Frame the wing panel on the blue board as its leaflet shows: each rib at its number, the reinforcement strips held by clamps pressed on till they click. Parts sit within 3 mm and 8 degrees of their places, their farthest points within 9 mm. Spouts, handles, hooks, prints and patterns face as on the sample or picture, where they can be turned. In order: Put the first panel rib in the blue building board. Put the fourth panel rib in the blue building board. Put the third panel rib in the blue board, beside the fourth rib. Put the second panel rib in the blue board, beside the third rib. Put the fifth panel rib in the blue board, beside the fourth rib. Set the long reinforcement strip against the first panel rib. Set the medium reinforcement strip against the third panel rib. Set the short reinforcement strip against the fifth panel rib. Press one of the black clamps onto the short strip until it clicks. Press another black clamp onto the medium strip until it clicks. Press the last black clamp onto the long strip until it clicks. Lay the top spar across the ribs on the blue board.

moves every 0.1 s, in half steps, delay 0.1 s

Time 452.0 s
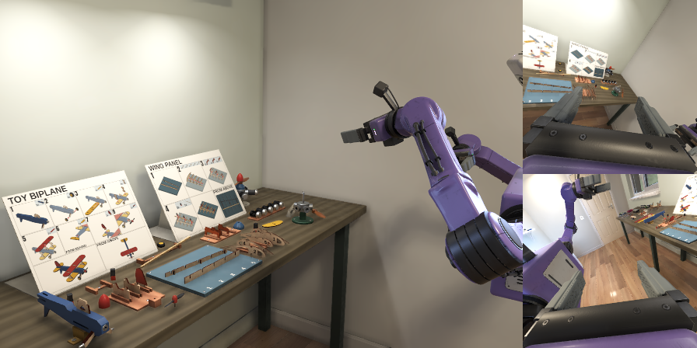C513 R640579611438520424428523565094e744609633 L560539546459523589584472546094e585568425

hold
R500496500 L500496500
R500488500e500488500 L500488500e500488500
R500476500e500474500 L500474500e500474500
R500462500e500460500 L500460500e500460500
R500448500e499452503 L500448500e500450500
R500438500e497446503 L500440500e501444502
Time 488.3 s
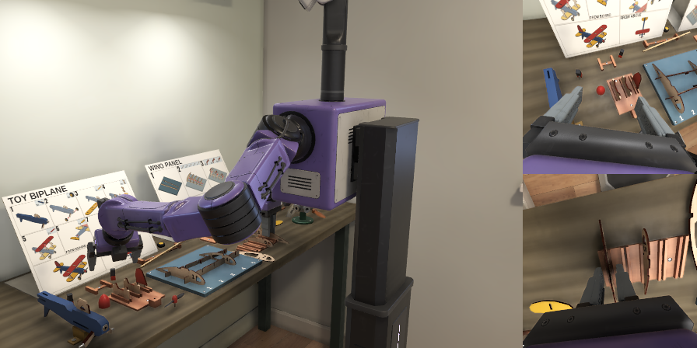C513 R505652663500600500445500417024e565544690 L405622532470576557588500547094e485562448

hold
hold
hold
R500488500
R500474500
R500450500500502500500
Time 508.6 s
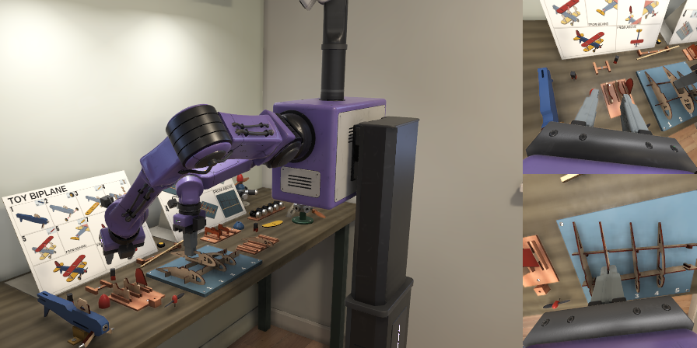C513 R446642588500600500555500583002e509566640 L407620533467571562586496551040e472530452

R500508500
hold
hold
hold
R500506500
R500514500
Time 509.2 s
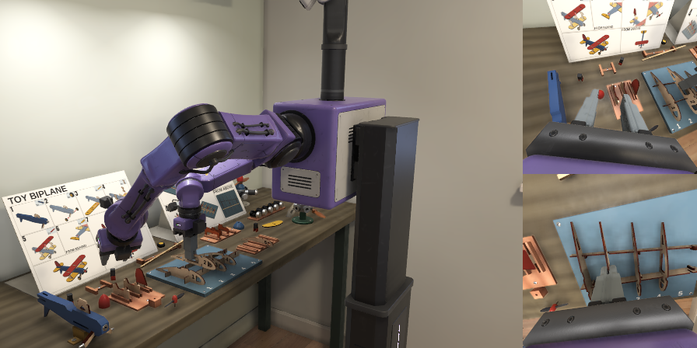C513 R446643588500600500555500583002e510568639 L406620532464571561586500552040e473530452

R500522500
R500526500
R500528500
R501526502
R501520502
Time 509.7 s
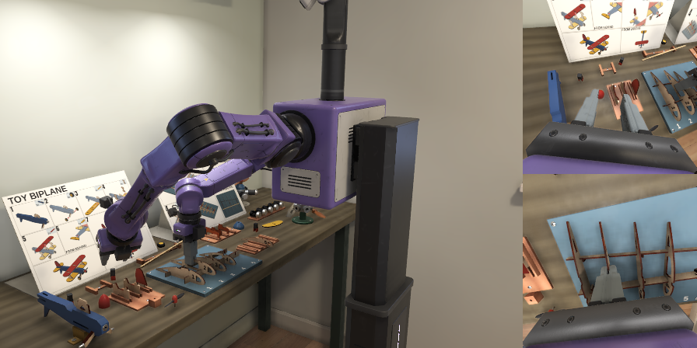C513 R445648588500600500555500583002e510570637 L406620532464571561586499552040e473530452

L500500500
hold
R500502500
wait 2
R500502500499502498518
hold
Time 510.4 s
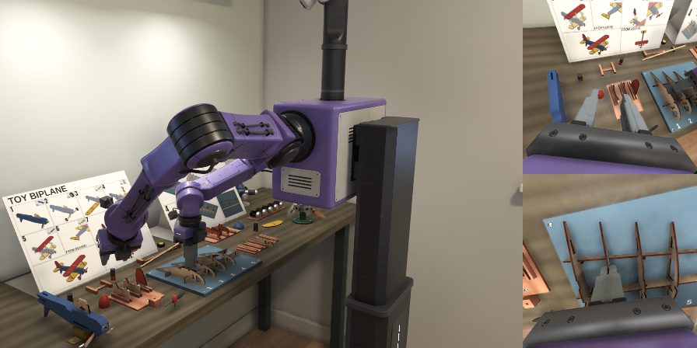C513 R446650588499600500555500583002e510571636 L406620532464571561586499552040e473530452

hold
R500498500500500500500
R502494499
R500484500
R501466502501500502504
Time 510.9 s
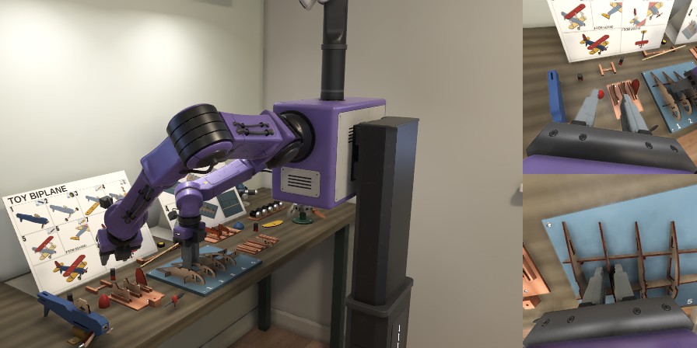C513 R446650588500600500556500583020e510571636 L406620532464571561586499552040e473530452

R499442503504500505500
R510432516508500510500
R527436541512500517500
R548454570516500522500e536474602
R566474589517500524500 L503498501498500501500
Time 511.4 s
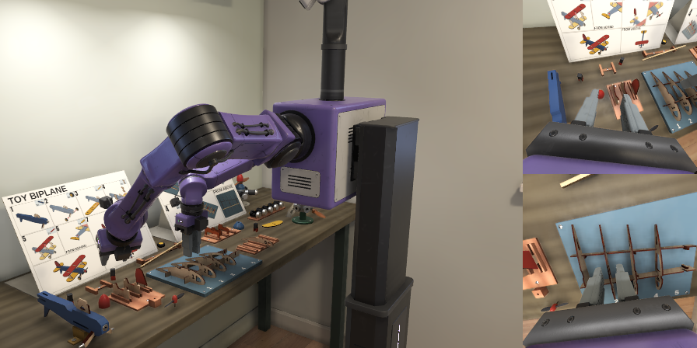C513 R447639590495600504556500583024e510565644 L406620532464571561586499552040e473530452

R576490598515500524500
R579496601515500524500
R579500603517500524500
R578498604517500524500 L499502498
R578500604517500524500 Le498496501
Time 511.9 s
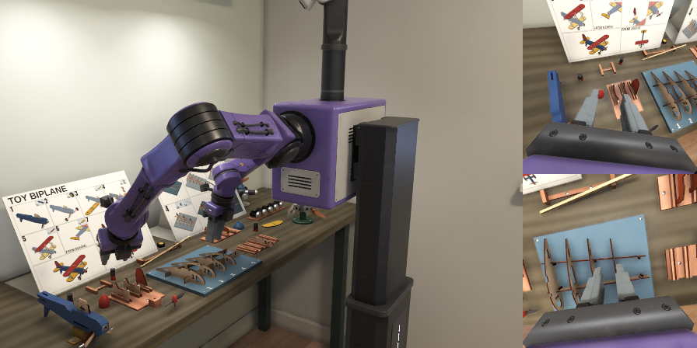C513 R462636611476596515556501583024e524561667 L406620532464571560586500551040e473529452

R579498603517500524500 L500500500
R579498603517500524500
R579498601517500524500
R579498601516500522500
R578498600516500522500
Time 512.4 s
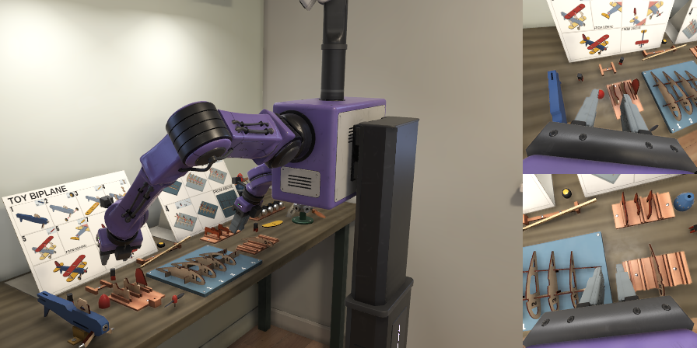C513 R479635633459587527556501583024e545556683 L406620532464571560586500551040e472529452

R571506591516500520500
R559522575513500519500e597506516
R540538552508500512500e563518505
R521546529506502506500
R506538511
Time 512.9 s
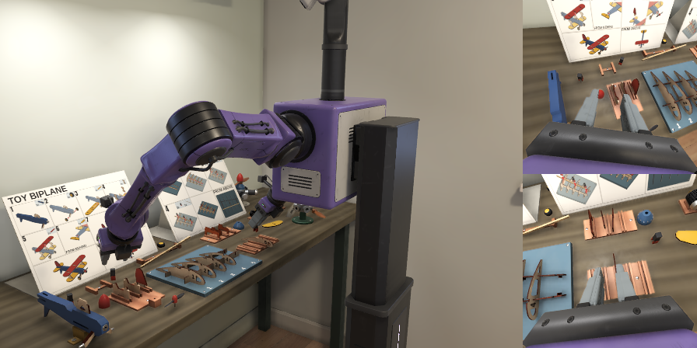C513 R493638650447578535555501583024e567555689 L406620532464571560586500551040e472529452

R501524502
R500512500500500500500
R502504499
hold
hold
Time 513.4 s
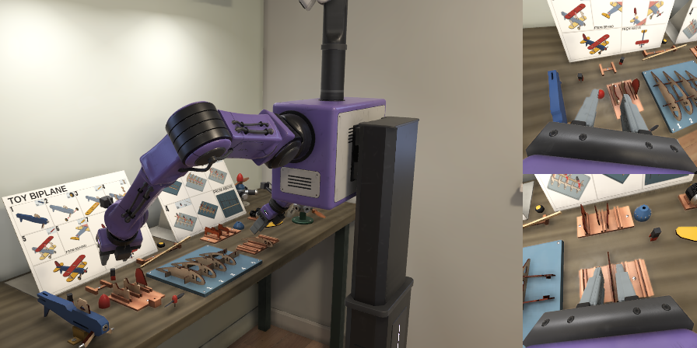C513 R494643652447577536556500583024e567557688 L406620532464571560586500552040e472529452

hold
R499510498
R499520498
R499532498
R500536500
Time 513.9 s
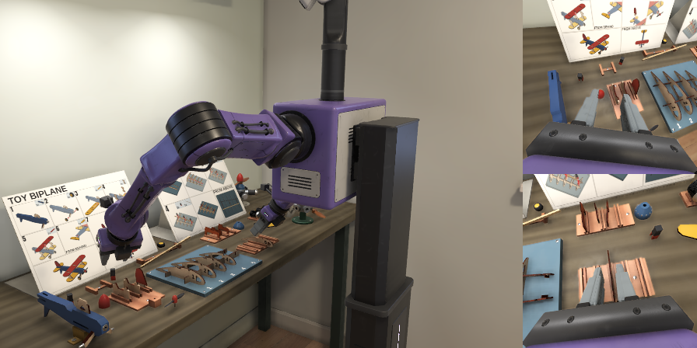C513 R494645651447577536556500583024e567558688 L406620532464571560586500552040e472529452

R500528500
R502516499
R500506500
hold
R500500500
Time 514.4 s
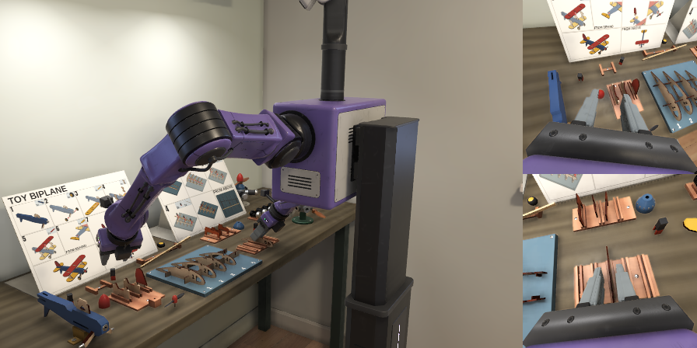C513 R494650651447577536556500583024e565561687 L406620532464571560586500552040e472529452

R500500500500500500476
hold
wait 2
R500498500
R500488500
R500474500
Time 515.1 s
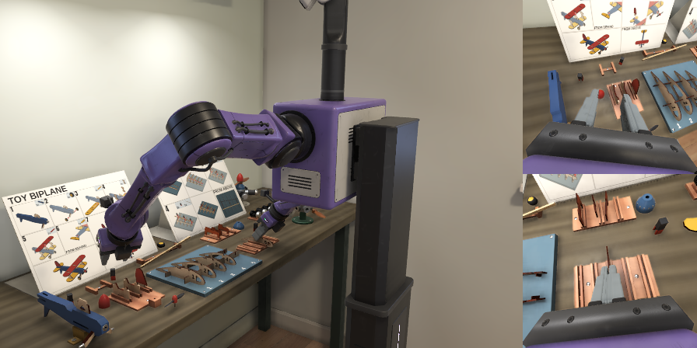C513 R494650651447577536556500583002e565561687 L406620532464571560586500552040e472529452

R500452500
R499434498
R492418488
R479414471
R456434443
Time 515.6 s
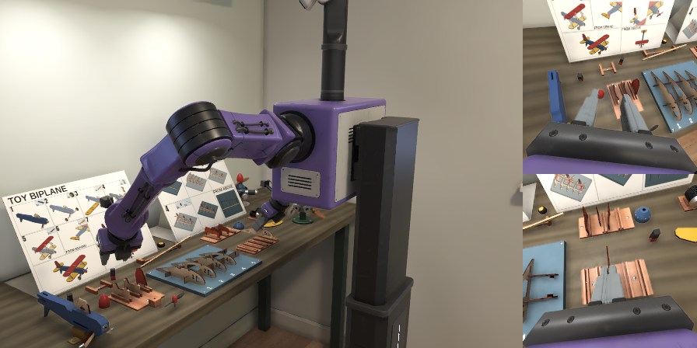C513 R493640651447577536556500583002e567555689 L406620532464571560586500552040e472529452

R436462417
R424486400e366524457
R419498393
R422506396
R430512406
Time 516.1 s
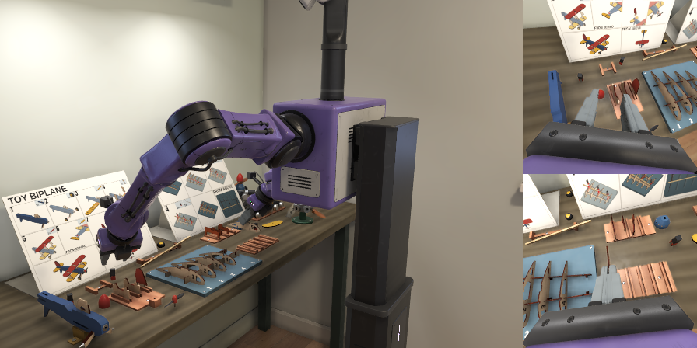C513 R481631635447577536556499583002e546556683 L406620532464571560586500552040e472529452

R449528429
R469544456
R486552479
R495548493
R500532500
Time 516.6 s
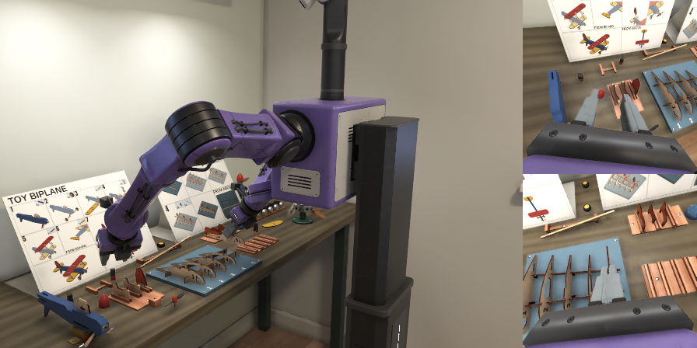C513 R470638621447577536556500583002e531563672 L406620532464571560586500552040e472529452

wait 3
L500500500
hold
R500500500
R500502500
R502508499
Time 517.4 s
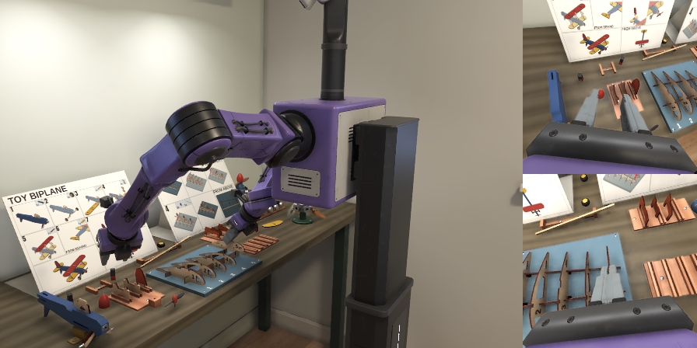C513 R470642621447577536556500583002e531565671 L406620532464571560586500552040e472529452

R502514499
R502522499
R502526499
R502528499
R500526500
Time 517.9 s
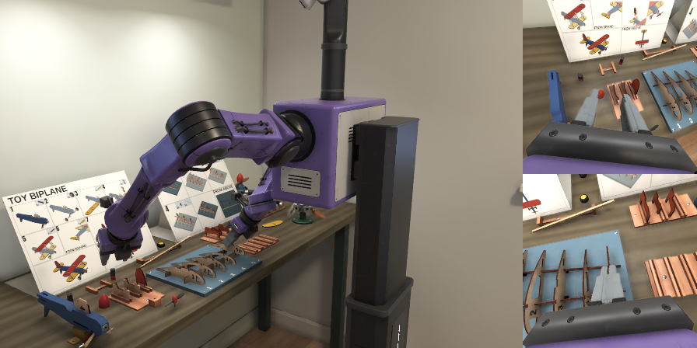C513 R470644620447577536556500583002e531567670 L406620532464571560586500552040e472529452

R500518500
R500514500
hold
R500502500
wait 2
R500502500499500498518
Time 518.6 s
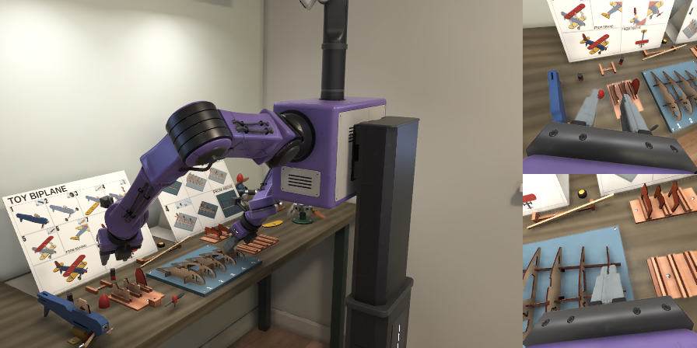C513 R470648620446576536556500583002e531569669 L406620532464571560586500552040e472529452

hold
hold
hold
R500494500
R500482500
